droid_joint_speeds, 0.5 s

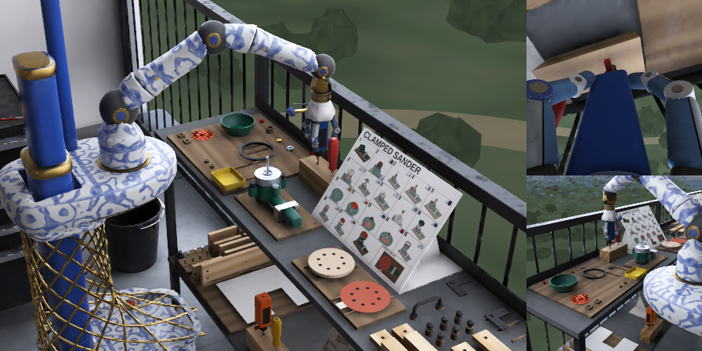R joints 13 50 -16 64 14 68 -73, 608 -214 143, 0 2 -100, 73 69 2, 41, tips 0 -33 145, 23 11 144, -25 10 144. Torso joints 516. Base. Camera -596 -2048 1298, 42 76 -50, 88 -48 0

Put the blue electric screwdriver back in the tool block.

[0.00, 0.01, 0.00, 0.00, 0.00, -0.02, 0.00, 1.00, 0.000, -0.061, 0.041, 0.047, 0.038, 0.048, -0.050, 0.041, 0.050, -0.001, 0.000, 0.000, 0.000]
